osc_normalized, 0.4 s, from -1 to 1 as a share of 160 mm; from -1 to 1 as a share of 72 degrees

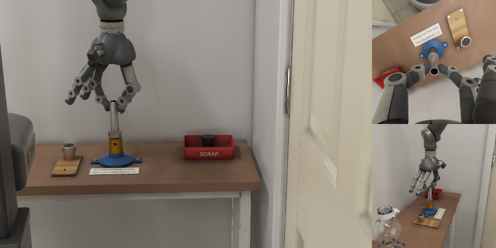R 503 -257 156, 1 3 -100, 55 83 3, 14, tips 0 -20 175, 30 110 168, 0 18 177, -30 107 170. Camera -972 -257 570, 95 -11 -31, -12 -99 -1

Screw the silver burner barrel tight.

[0.002, 0.004, -0.001, 0.001, -0.001, -0.668, 1.00, 0.000, 0.000, 0.000, 0.000, -0.053, 0.033, 0.000, 0.000, 0.000, 0.000, -0.020, 0.016]
